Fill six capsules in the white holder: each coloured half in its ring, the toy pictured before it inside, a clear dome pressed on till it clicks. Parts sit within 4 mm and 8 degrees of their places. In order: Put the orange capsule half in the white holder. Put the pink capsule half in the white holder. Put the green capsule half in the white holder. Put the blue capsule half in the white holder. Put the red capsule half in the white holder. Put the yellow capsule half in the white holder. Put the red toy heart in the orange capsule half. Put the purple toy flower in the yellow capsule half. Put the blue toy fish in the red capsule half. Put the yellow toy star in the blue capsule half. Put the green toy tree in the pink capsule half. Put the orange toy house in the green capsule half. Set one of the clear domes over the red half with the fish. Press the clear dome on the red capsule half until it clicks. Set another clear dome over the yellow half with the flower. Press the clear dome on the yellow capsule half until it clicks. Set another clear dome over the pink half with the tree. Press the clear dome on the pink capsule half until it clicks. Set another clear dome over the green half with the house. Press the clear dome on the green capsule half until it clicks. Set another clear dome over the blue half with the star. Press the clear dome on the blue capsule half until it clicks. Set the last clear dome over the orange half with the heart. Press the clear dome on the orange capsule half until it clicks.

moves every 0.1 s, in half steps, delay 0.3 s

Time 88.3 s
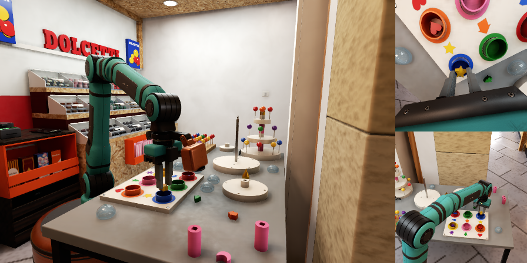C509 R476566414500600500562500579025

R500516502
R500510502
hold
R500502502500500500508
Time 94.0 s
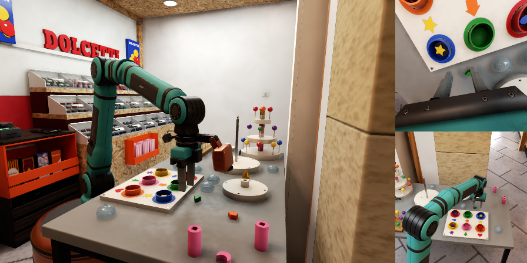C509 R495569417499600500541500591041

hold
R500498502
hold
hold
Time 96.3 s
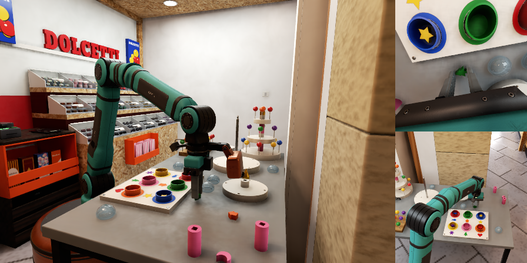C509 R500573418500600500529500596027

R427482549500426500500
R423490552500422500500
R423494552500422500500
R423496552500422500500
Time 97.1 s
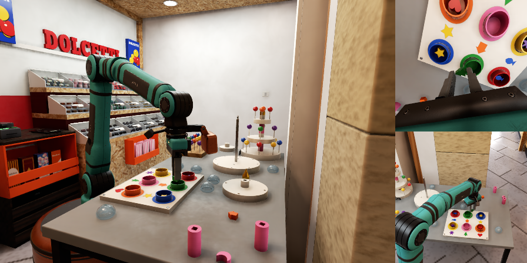C509 R481564430501600500462501592027

R423496552500422502500
R427498551502426500500
R434502544502434500500
R450508534502450500500
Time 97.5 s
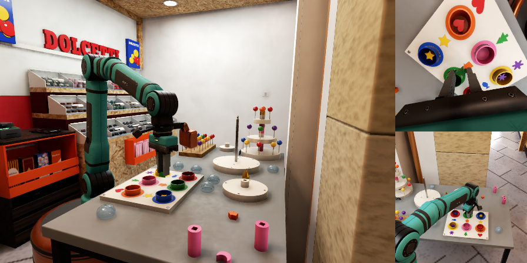C509 R469564438500600499427501568027

R464514524500466502500
hold
R491506509500490502500
R497500504500496500500
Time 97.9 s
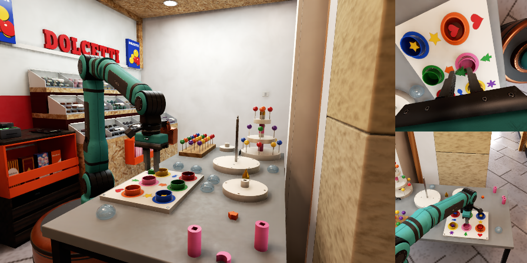C509 R459565445501600500408501540027

hold
hold
hold
R498508502
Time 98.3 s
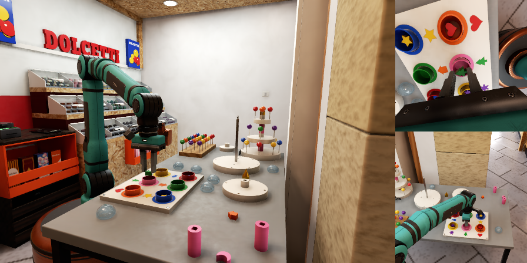C509 R458566446500600500406500534027

R498518502500498500500
R500524502
R500526502
R500520502
R498514502
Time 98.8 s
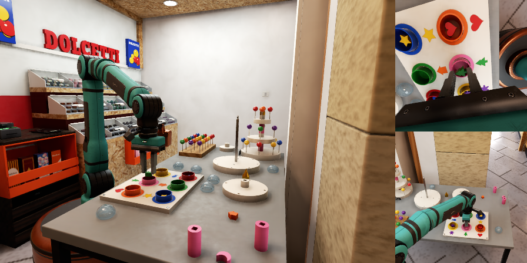C509 R457568446500600500406500534027

hold
R500502500500500500508
hold
hold
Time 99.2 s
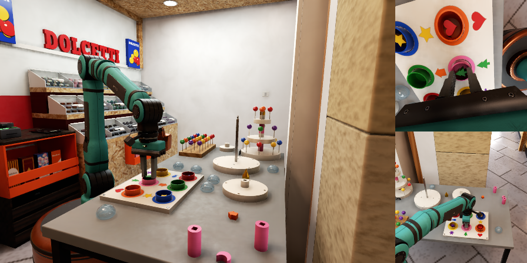C509 R457571446500600500406500533027

hold
R498498502
hold
hold
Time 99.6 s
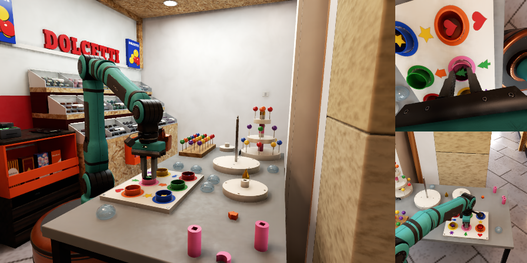C509 R458571446500600500406500533027

hold
R500496502
R500490502
R500484502
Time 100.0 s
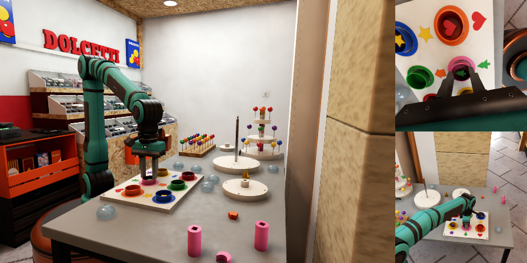C509 R458571446500600500406500533035

hold
hold
hold
hold
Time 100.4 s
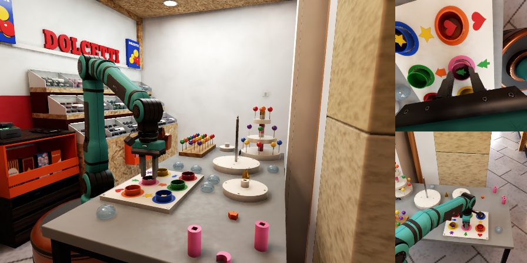C509 R458570446500600500406500533035

R501502504
R505508507500500500472
R505508507
hold
hold
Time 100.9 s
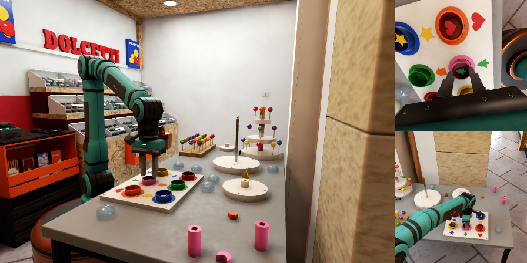C509 R458570446500600500406500533023

R500500502
R500504502
R500510502
R500514502
R500516502
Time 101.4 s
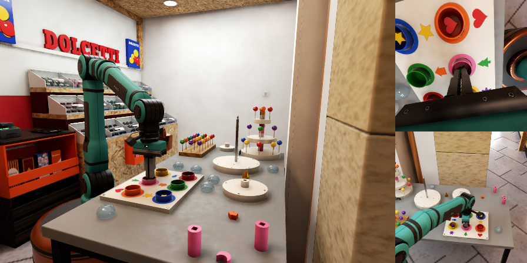C509 R458571447500600500406500533004

R500514502
hold
R498504500500492500500
R496502497500482500500
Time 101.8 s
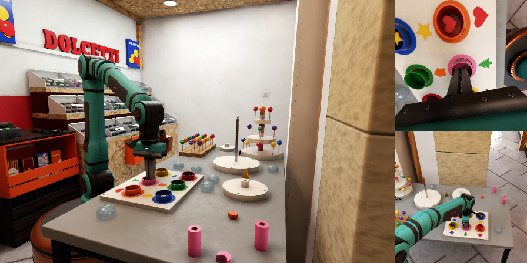C509 R459573447500600500406500533004

R494502497500474500500
R492502497500470500500
R492502497500468500500
R492502497500470500500
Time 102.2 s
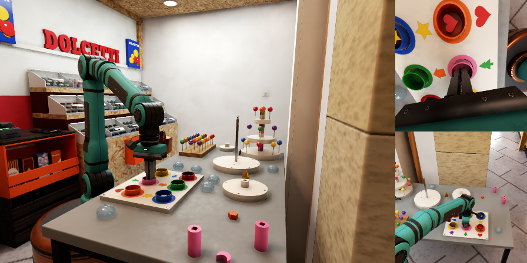C509 R458574447500600500404500529004

R494502497500478500500
R496502497500486500500
R496492499
R498484500
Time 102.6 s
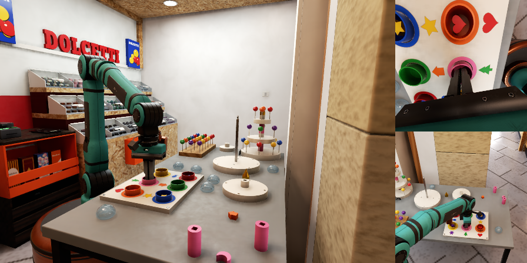C509 R458574446500600500401500513004

R498474502
R498468502
R500474502
R500482500500500500531
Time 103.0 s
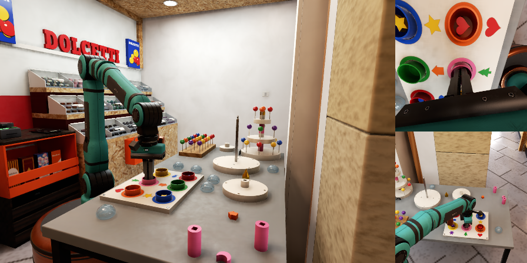C509 R457573446500600500400500509004

hold
hold
R498498502
hold
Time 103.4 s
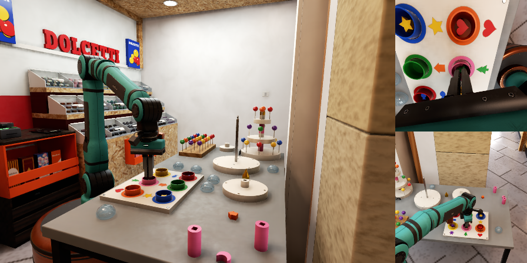C509 R457570446500600500400500509017

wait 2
R502490498
R511482494498502500500
R532476477498506500500
R553478458500512500503
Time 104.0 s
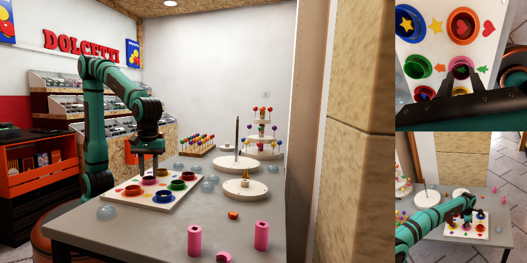C509 R457569445500600500400500509035

R579486438500516500500
R595494424500518500500
R606498418500520500500
R609500414500520500500
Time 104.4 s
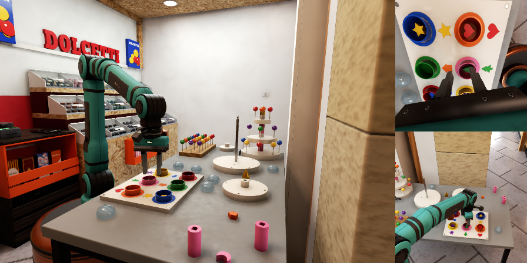C509 R464566440500600500401500514038

R611502413500522500500
R611502413498522498500
R611502413498522498500
R611502413498520498500
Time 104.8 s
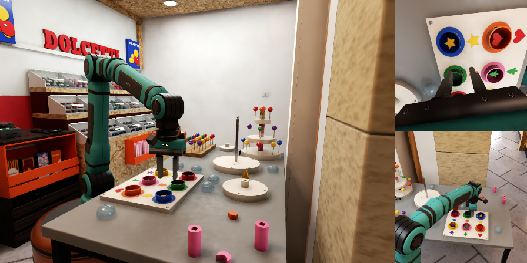C509 R480566427499600501403499524038

R611502413498520500500
R611502413500520500500
R613502413500522500500
R611502415500522498500
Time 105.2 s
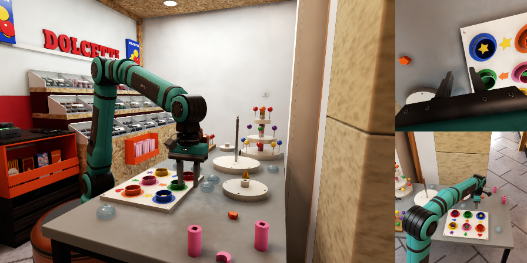C509 R498567414500600500406500535038

R604506422498520498500
R590508432498516498500
R567512448498512500500
R544514465498508500500
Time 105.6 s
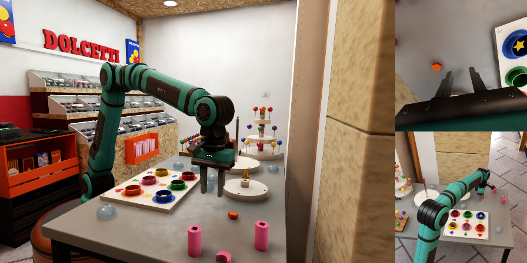C509 R515568400500600501411499546038

R523512481
hold
hold
hold
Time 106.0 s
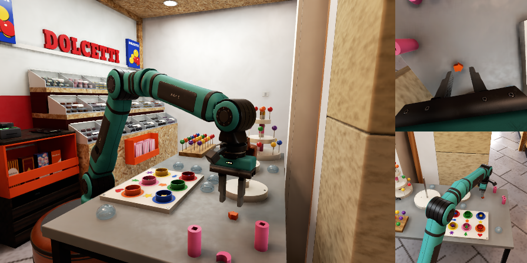C509 R524570393500600500414500551038

hold
R500508502500496500500
R500518502500494500500
R500528502
R498530502500496500500
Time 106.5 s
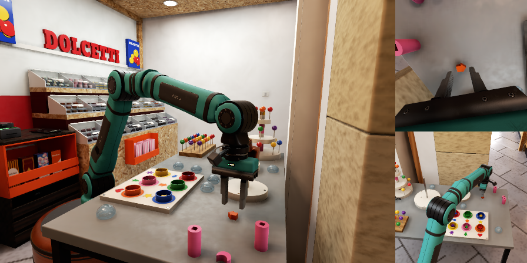C509 R524571393500600500414500551038

R498526502
R498518502
hold
R500502502500500500484
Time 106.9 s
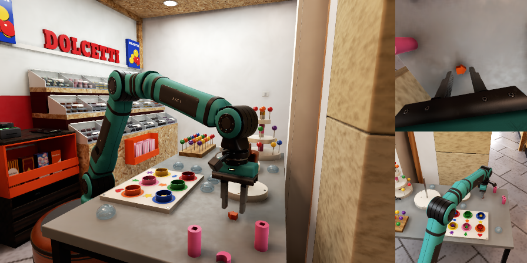C509 R524574393500600500413500549038

hold
R500498500
hold
R498496500
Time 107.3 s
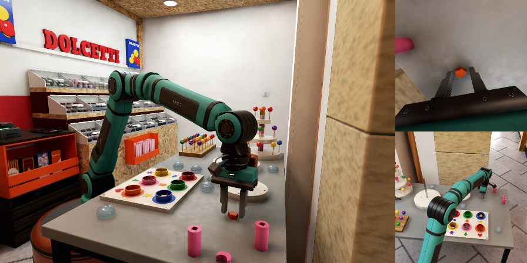C509 R524577393500600500412500548025

R498486502
R498472502
R495450505500506500500
R492434511500516500500
R483434519500536500500
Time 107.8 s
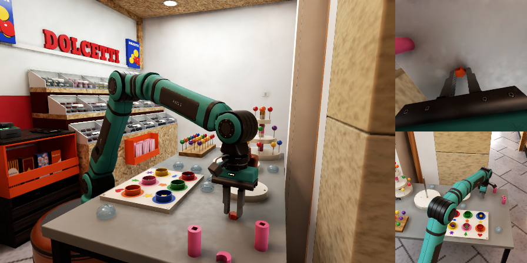C509 R524576393500600500412500548024

R473446528500554500500
R466466535500570500500
R461482540500578500500
R461492542500582500500
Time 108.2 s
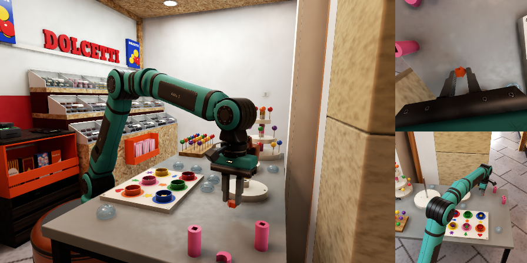C509 R522567395500600500420500560024

R460494544500584500500
R460494544500584500500
R458494544500586500500
R458496544500586500500
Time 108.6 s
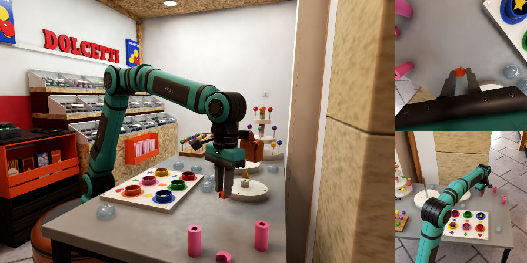C509 R517565401500600500452500588024

R458496546500586500500
R458496546498586500500
R458494544498586500500
R458496544500586500500
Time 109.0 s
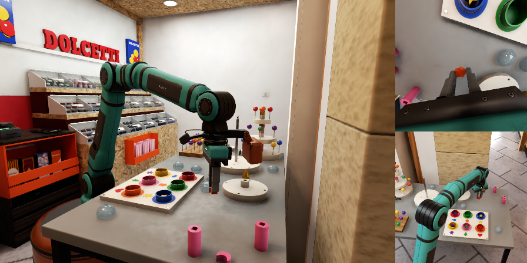C509 R511565408500600500496500600024

R458496544500586500500
R458496544500584500500
R458496544500584500500
R458496544500584500500
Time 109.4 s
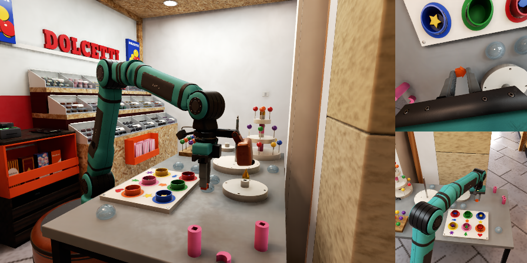C509 R504564414500600500541500591024

R460496544500586500500
R460496544500586500500
R458494544500586500500
R458494544500586500500
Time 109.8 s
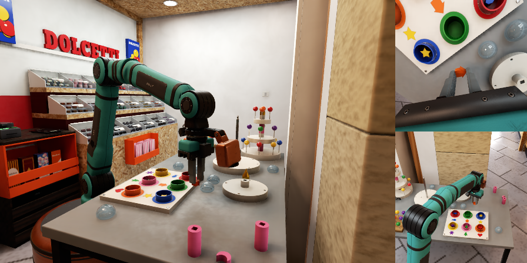C509 R499564420500600500573500569024

R458496544500586500500
R458496544500586500500
R460498544500584500500
R461498542500578500500
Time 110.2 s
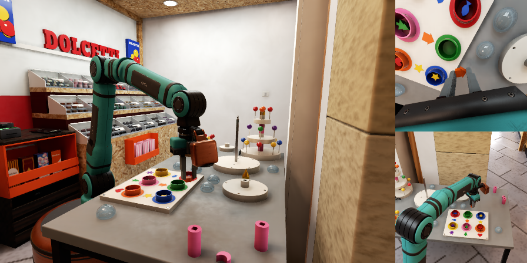C509 R492564427500600500597500524024

R466502537500570502500
R473508528500554502500
R483514519500536502500
hold
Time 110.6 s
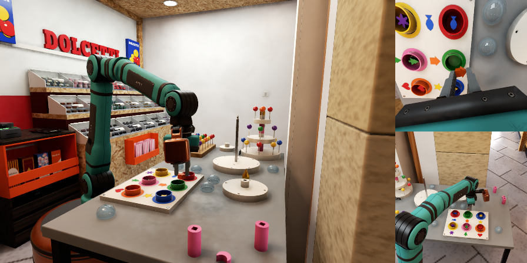C509 R486564434501600500598499481024

R495506505500508500500
hold
hold
hold
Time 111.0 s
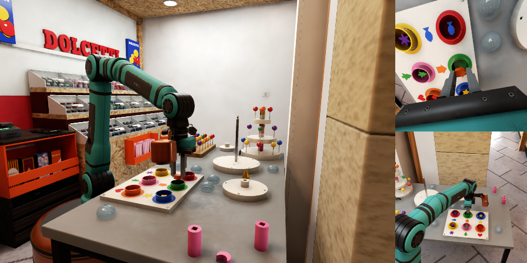C509 R484566436500600500594500466024

R500506502500498500500
R500516502500496500500
R500524502
R500526502
R500522502
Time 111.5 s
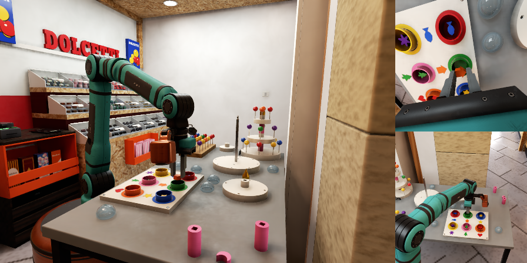C509 R484567436500600500594500466024

R500516502
hold
R498502502500500500508
hold
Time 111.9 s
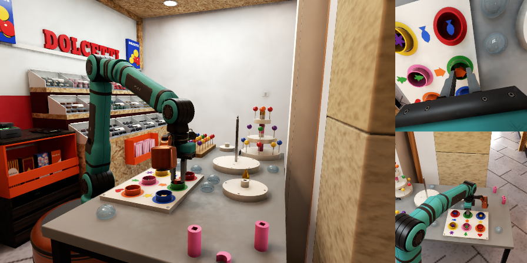C509 R484571436500600500594500467024

hold
hold
R500496500
R500490500
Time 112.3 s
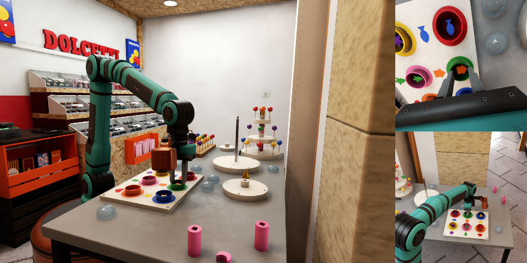C509 R484571436500600500594500467032

R500486500
R500486502
hold
hold
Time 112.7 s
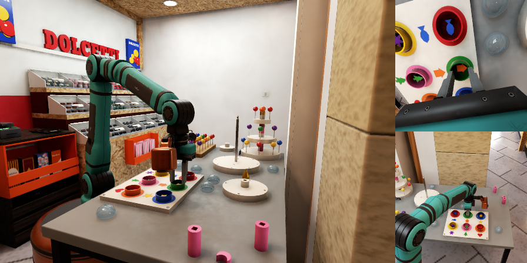C509 R484571436500600500594500467032

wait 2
R501502504
R505506507500500500474
hold
R503504505
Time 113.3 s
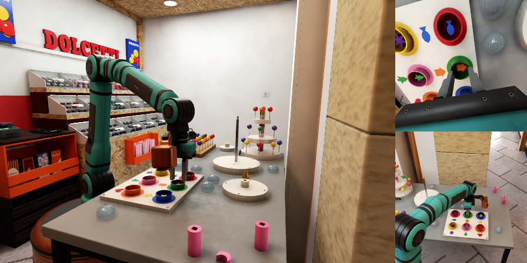C509 R484570436500600500594500467032

hold
hold
R498504502
R498510502
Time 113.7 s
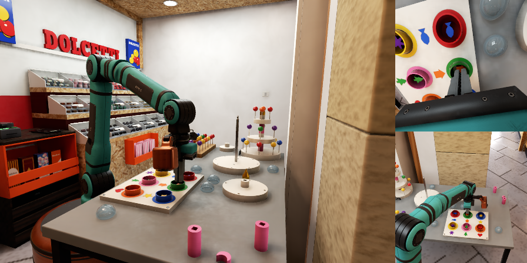C509 R485571437500600500594500467003

R498516502
R500516502
R500514502
R500508502500498498500
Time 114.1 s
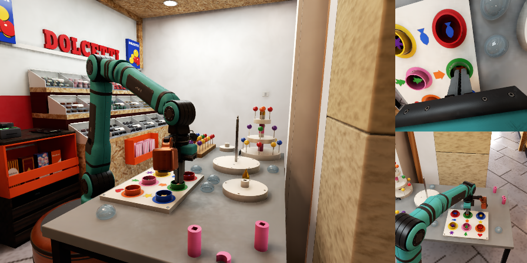C509 R485572437500600500594500467003

R496504499500496498500
R494502499500492500500
R492502497500488500500
R492502497500486500500
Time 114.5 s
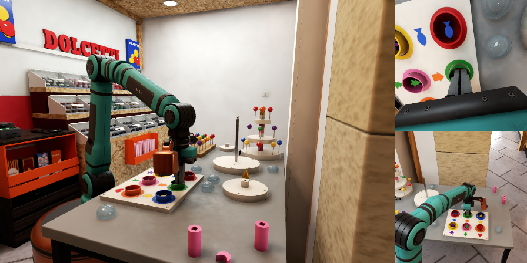C509 R485574437500600500595500468003

R492502497500486500500
R492502497500488500500
hold
R496500499500494500500
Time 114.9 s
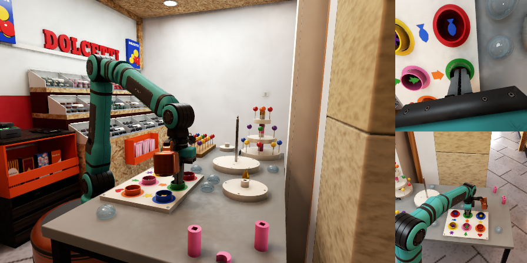C509 R484574436500600500597500474003

R498492502
R498482502
R498472502
R498466502
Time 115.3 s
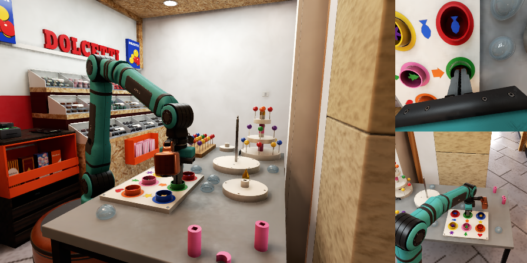C509 R484574436500600501597500478003

hold
R500484500498500500533
R500492500
hold
